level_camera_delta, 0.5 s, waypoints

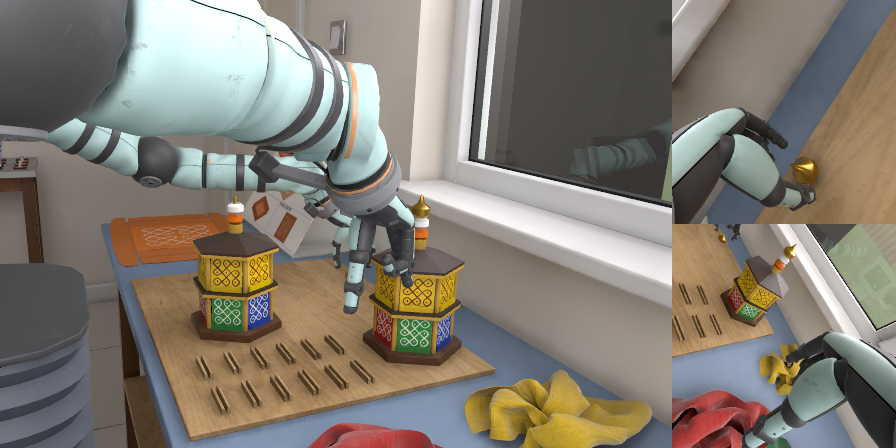R 51 206 552, 0 100 0, 65 0 76, 57, tips 12 -8 104, 13 88 104, 5 36 66. L 47 370 1144, 0 100 0, -99 0 -16, 32, tips 13 -9 105, 13 -71 106, 5 -36 62. Base. Camera 415, 1 25 97, 100 -3 0

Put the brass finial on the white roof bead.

R500500500500500500487t500510500i500489501m500500496 L500508499500499500495t500496500i500503500m500500500 B500500500
